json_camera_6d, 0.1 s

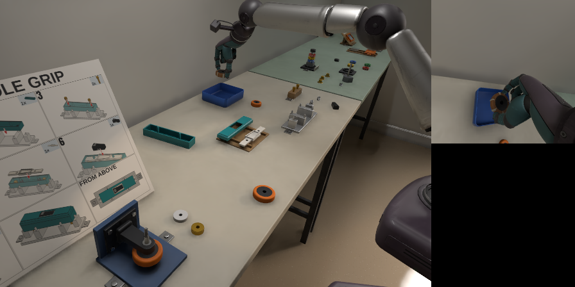R 25 -250 1085, -6 85 52, -45 -49 75, 29, tips 15 16 124, 16 75 125, 6 45 62, -10 43 56, -22 42 51. Base. Camera 1263, 7 -85 -52
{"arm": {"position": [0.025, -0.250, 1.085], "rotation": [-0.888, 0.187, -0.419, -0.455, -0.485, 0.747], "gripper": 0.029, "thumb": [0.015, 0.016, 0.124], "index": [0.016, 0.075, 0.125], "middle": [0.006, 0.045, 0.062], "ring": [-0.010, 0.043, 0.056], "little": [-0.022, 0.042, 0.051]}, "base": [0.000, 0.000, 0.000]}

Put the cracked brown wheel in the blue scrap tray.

{"arm": {"position": [0.028, -0.233, 1.128], "rotation": [-0.925, 0.144, -0.352, -0.375, -0.499, 0.781], "gripper": 0.014, "thumb": [0.016, 0.031, 0.122], "index": [0.017, 0.061, 0.123], "middle": [0.006, 0.045, 0.062], "ring": [-0.010, 0.043, 0.056], "little": [-0.021, 0.042, 0.051]}, "base": [0.000, 0.000, 0.000]}
